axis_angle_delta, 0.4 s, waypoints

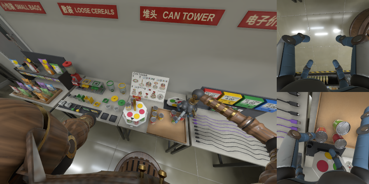R 625 -312 121, 0 0 -100, 55 84 0, 73, tips 0 -46 179, 145 0 159, 0 46 179, -144 0 159. L 79 781 27, 0 0 -100, 64 -77 0, 120, tips 0 70 179, 69 0 179, 0 -69 179, -69 0 179. Base. Camera 110 18 933, 63 15 -76, 23 -97 0

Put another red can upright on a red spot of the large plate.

right position: -0.9 -0.7 -1.3; rotation: -0.02 0.11 0.99 1.3; gripper: 7.3; thumb: 0.0 0.0 0.0; index: 0.2 0.0 -0.2; middle: 0.0 0.0 0.0; ring: -0.3 0.0 -0.3
left position: 0.0 0.0 0.0; gripper: 12.1; thumb: 0.0 0.0 0.0; index: 0.0 0.0 0.0; middle: 0.0 0.0 0.0; ring: 0.0 0.0 0.0
base: 0.0 0.0 0.0
